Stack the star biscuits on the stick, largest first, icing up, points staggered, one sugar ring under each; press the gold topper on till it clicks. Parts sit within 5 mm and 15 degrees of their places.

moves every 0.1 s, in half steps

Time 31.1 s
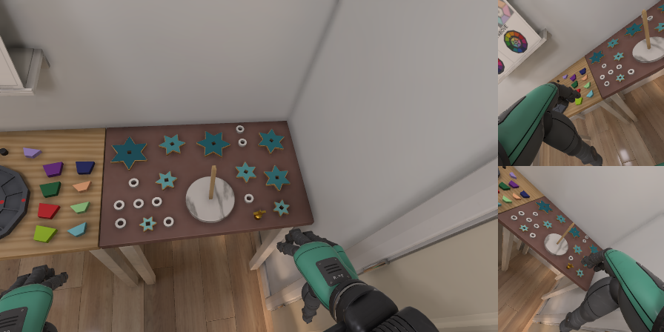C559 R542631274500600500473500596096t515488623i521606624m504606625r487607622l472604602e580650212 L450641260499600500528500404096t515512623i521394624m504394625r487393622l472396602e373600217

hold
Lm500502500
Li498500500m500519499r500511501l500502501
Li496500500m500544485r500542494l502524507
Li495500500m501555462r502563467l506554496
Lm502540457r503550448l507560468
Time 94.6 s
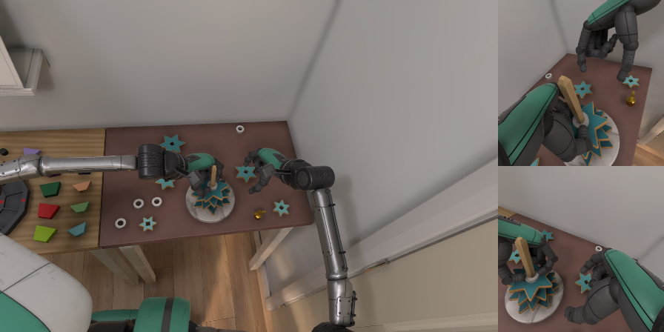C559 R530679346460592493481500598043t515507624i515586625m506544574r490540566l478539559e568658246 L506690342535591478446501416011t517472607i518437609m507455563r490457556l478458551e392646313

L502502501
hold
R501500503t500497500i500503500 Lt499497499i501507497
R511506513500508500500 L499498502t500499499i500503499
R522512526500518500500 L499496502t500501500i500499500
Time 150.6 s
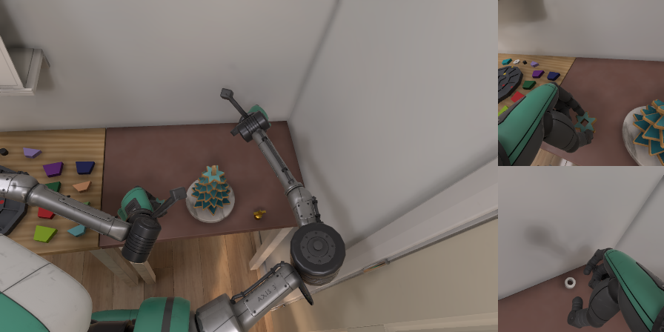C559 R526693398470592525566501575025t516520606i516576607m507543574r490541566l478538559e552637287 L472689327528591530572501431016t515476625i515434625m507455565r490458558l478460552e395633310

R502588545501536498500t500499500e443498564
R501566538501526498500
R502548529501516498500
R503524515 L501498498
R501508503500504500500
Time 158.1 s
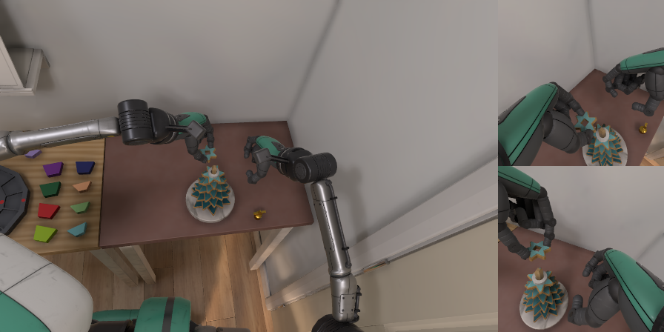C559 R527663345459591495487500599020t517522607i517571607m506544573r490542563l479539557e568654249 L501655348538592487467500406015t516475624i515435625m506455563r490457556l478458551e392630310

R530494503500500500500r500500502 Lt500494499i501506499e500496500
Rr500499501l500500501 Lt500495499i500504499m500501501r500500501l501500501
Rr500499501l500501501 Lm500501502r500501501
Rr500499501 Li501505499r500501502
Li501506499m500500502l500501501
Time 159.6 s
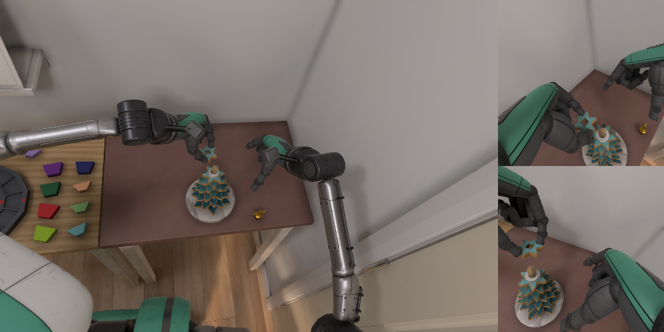C559 R529663345460591494487501599066t515492624i515604624m506544574r490540566l478539559e568655249 L501655348538591487467500406015t516475624i515434625m506456566r490458558l478459553e392630310

R515506495502500497500t500515501i500489502 L517502478500502500500e509476492
R519508490502500497500t500512500i500488501 L519506474e510476490
R518512489502500497500t500512500i500489500 L517512478e507484492
R523518488501500494500t500513500i500491500 L512512484500502500500
R530522487501500491500t500513500i500490500 L508508491
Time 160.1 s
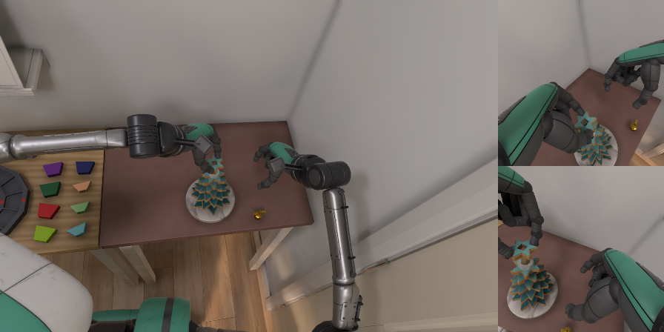C559 R534666343463593496488500599039t515512625i515587626m506544574r490540566l478539559e568658246 L505658343538591486466500406015t516475624i515434625m506456566r490458558l478459553e394625308

R534524485501500491500t500511500i500490500 L502508497t499496499
R533528482501500491500t500509500i500490500 L501512498
R524536482501498491500t500501500i500489500 L500514500
R514544483501498489500t500502500i500494500 L500518500
R509550484501500489500t500500499i500497499 L498522499
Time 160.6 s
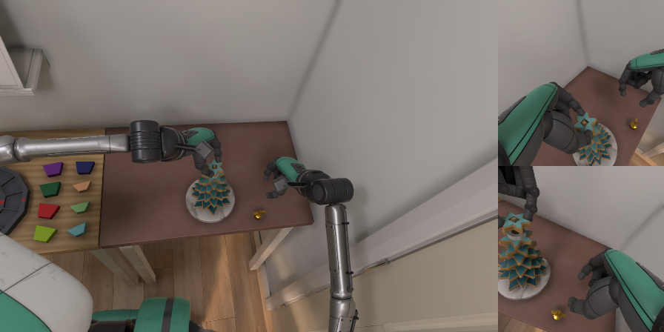C559 R542677338472596497487500599020t515522625i516571626m506544574r490540566l478539559e567665241 L506662343538591486466500406016t515476624i515434625m506456566r490458558l478459553e394627308

R506550485501500489500t500507499i500494499m500500499r500500499 L498524499
R502548485501500491500t500501500i500498500m500499500r500501500 L500522500
R497544485501500491500t500502500i500497500m500499500r500500499 L500516500
R495542485502500492500t500499500i500501500m500500501r500500501
R494542487502500492500 Lt501493499i501506498
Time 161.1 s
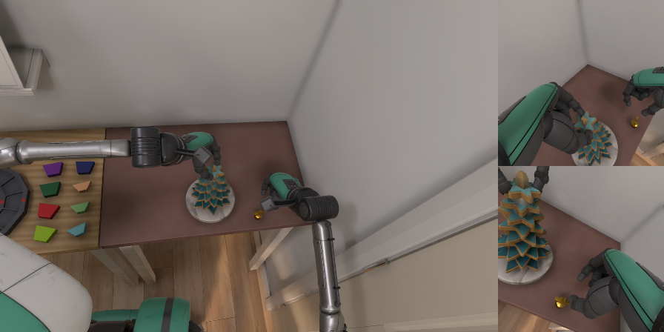C559 R542690334480598498487499599015t515525624i516568625m506543574r490540566l478539559e564671234 L505665343538591486466501406016t515476624i515435625m506456566r490458558l478459553e393628309

R495532488i499501500 Lt501492499i501508498m500500499r500500499l501499500
R497522489499500497500 Lt500490499i501509498m500500498l501499499
R497518489499500497500 Lt500489498i501510498r500499498
R497514489 Lt500488497i501511497m500499498
R497508494 Li501512497l500500499
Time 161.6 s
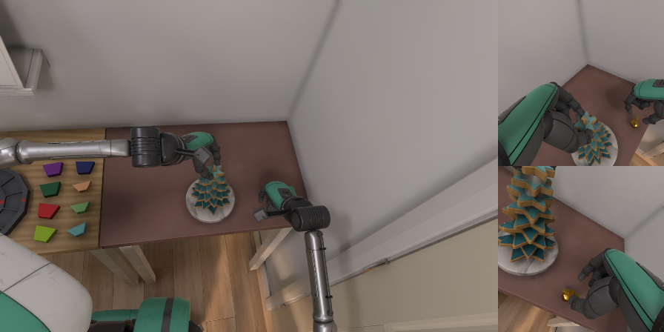C559 R541695331482598498487500599016t515525624i515569625m506543574r490540567l478539559e563675230 L505665343538591486465500406015t515475624i515435625m506455563r490457557l479459552e393628309

hold
Li502512497
hold
R500502500t500501500i500497500e500496496 Lt500491499i501509498
R498518499500502500500t500504500i500495500e498498492 L500500500t500497499i500503499
R499534497498504499500i500495500e496502486 L500498500t500501500i500499500
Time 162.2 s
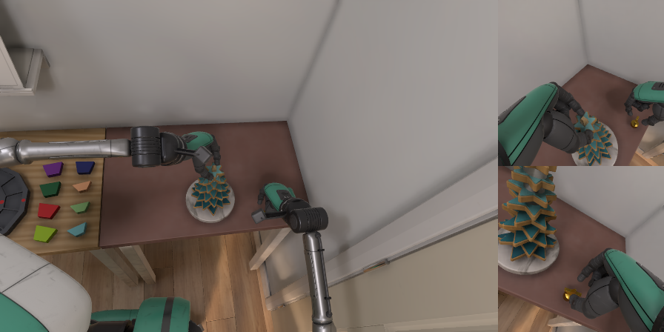C559 R541697331482598498488500599014t515526624i515567626m506543574r490540567l478539559e562675229 L505665343538591486466500406016t515476624i515435625m506455563r490457556l478459551e393628309

R499540497498504499500i501495500 L500496500t500501500i500499500
R500532500t500503500i501495500 L500494500t500502500i500498500
R498518499i501495500 L500490500t500502500i500498500
R500506500t500503500i500495500 L496486500t500506500i500492500m500501502r500501501l500501501
Rt500503500i500495500 L478478506t500506500i500491500m500501505r500502504l501502503
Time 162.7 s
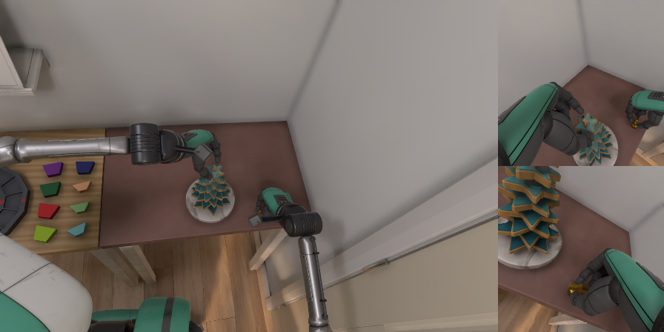C559 R541704331483598498489500599005t515531624i516559626m506543575r490540567l478539559e562676227 L505663343538591486466500406021t515479624i515430625m506455563r490457557l478459551e393627309

R500500500t499503500i500495500 L459472507t500504500m500500506l500502505
R498500499t500503501i501494500 L444468473m500500506r500502504
Rt500503500i501494499 L441468430m500500506r500501505l500500502
Rt500505500 L447470399m500501505l501500502
Rt500502499 L457472386r500499503
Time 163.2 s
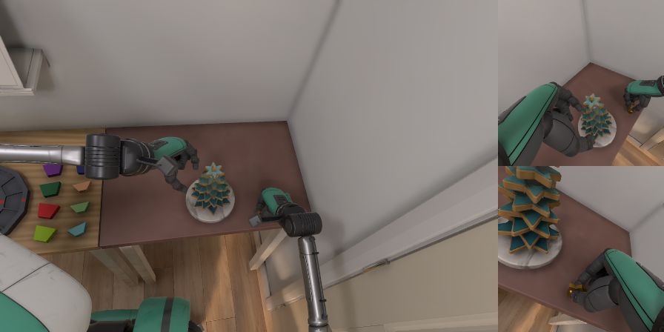C559 R541704331483598498489500599000t515535625i517553626m506543575r490540567l478539559e561676227 L491655328539591486466500406028t515483624i515423625m506456573r490460564l479461557e379622307

Rt501508497i501492497m500500498r500500498 L464474385r500500502l500500502
Rt501514495i502485494m500500497r500500497l501500497 L468478394l500500502
Rt502518494i503482493m500500497r500500497 L473484418
Rt502517494m500500497r500500497 L480488442
Rm500500497r500500497l501500498 L490494469499502502500
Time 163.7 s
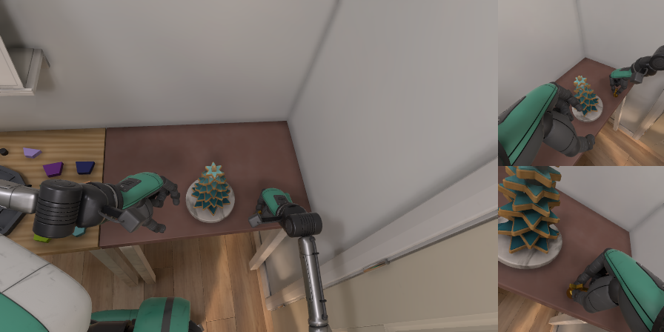C559 R541704331483598498489500599000t515536624i518551626m506544570r490540563l479539556e562676227 L484650306539591486466500406028t515483624i515423625m506457574r490460566l479461559e372615303

Rm500500497r500500497l500500498
Rm500500497r500500497l500500498 L501498498
Rm500500497r500500497l500500498
hold
Rt504516494m500500497r500501498l500501498
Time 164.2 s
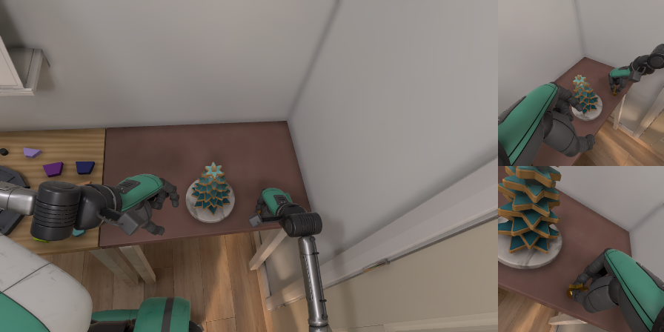C559 R541704331483599498489501599000t514536624i519551626m506544566r490540559l479540553e562676227 L484650306538591486465500406028t515483624i515423625m506457574r490460566l479461559e372615302

R500486500 L500500500
R497464501
R490434506m500501498r499501499l500501499
R477406512500502500500
R468386516
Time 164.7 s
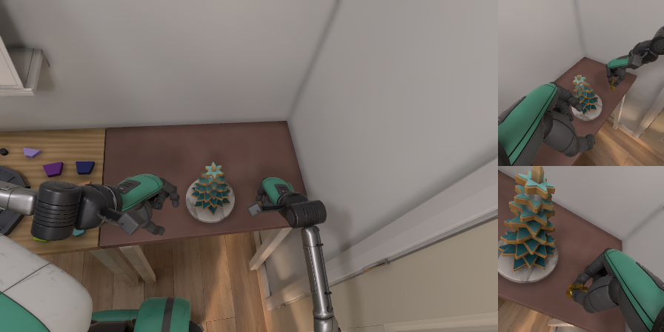C559 R539691332483599498490500599000t515536624i519551626m506544563r490541557l478541551e564673232 L484650306538591486465500406028t515483624i515423625m506457574r490460566l479461559e372615302

R465378517500502500500t504516494m500501500r500501499l500501499
R464376519500502500500
R461378519500502500500
R451388525500502500500
R434406534500502500500
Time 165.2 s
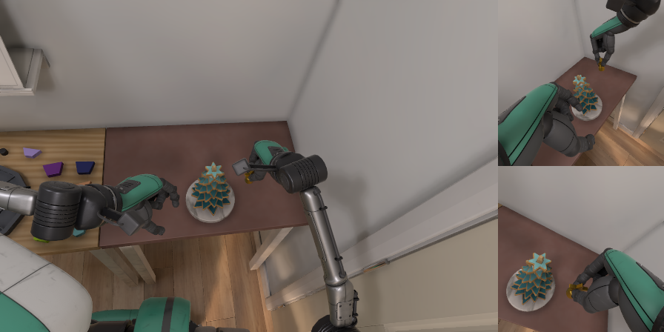C559 R526656339483599499492500600000t515536624i519551626m506545563r490542556l478542551e568655248 L485650306538591486465500406028t515483624i515423625m506457574r490460566l479461559e372615302

R426438536
R433472533499502502500
R454494524t505517494r500501500
R480502511
hold
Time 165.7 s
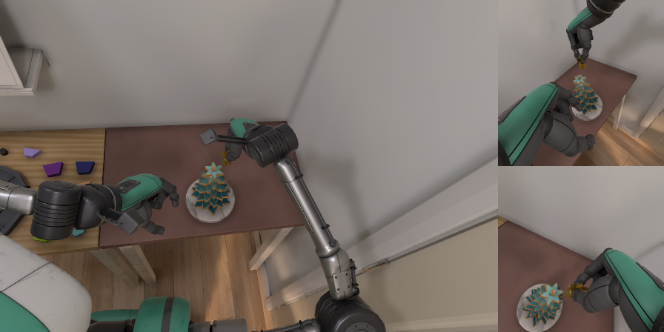C559 R514651345483598498493501600000t516536624i519551626m506545563r490543556l478542551e566640258 L484650306538591486465500406028t515483624i515423625m506457574r490460566l479461559e372615302

R501500498
hold
R491498495504504498500
R478500490506512497500
R471502486507516495500
